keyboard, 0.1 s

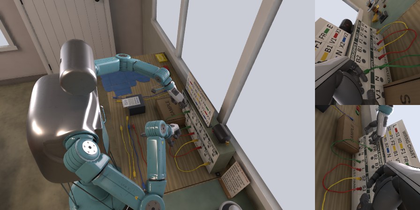R 115 829 537, 33 93 -18, 47 0 88, 7, tips 18 31 107, 18 63 108, 6 44 74. L 155 878 825, 23 96 15, -72 7 69, 13, tips 18 -27 106, 17 -67 107, 6 -44 74. Base. Camera 1800, 2 73 69, 100 -3 0

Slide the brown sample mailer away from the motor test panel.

R> x1 L> a4 f4 w6 k1 q4 j1 x1
